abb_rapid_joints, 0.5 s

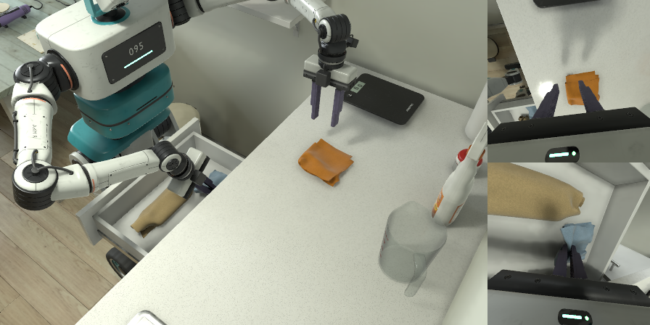R joints 83 39 -105 113 -101 47 -110, 407 -30 814, 8 45 -89, -11 89 45, 8. L joints 111 33 -111 64 -68 84 -60, 597 250 1007, 7 -8 -99, 100 4 7, 50. Torso joints 340. Base. Camera 1031 -591 1837, -45 51 -74, 77 64 -3
T_ROB_R: MoveAbsJ [83.0,39.2,-105.0,113.2,-100.8,47.1,-109.6], vmax, fine, tool0;
T_ROB_R: g_MoveTo 7.9;
T_ROB_L: MoveAbsJ [111.3,33.0,-110.7,64.0,-67.9,84.4,-60.1], vmax, fine, tool0;
T_ROB_L: g_MoveTo 50.5;
Set_torso [339.8];
Set_base [0.0,0.0,0.0];

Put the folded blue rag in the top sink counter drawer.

T_ROB_R: MoveAbsJ [79.8,45.4,-105.6,111.8,-97.9,42.5,-119.5], vmax, fine, tool0;
T_ROB_R: g_MoveTo 8.2;
